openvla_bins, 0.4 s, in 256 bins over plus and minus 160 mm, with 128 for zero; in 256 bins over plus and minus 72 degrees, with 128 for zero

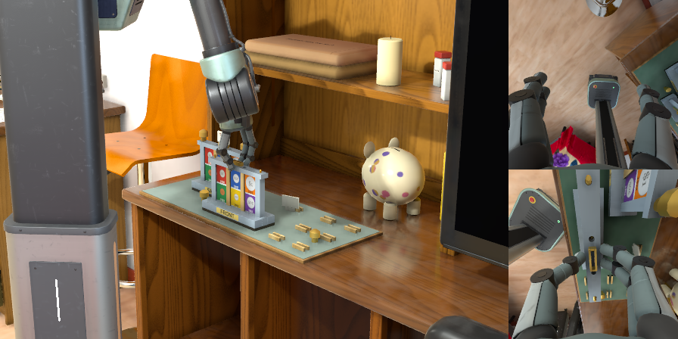R -42 -17 2083, 3 94 33, 75 -23 62, 19, tips 0 -19 145, 12 17 146, -12 17 146. L -498 -225 2320, 0 96 29, 100 2 -7, 126, tips 0 75 145, 12 -74 147, -12 -74 147. Base. Camera 741, 0 -96 -29

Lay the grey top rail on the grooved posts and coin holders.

127 127 128 128 128 128 61 128 122 128 128 133 128 128 133 128 128 128 128 128 128 128 255 128 128 128 128 128 128 128 128 128 128 128 128
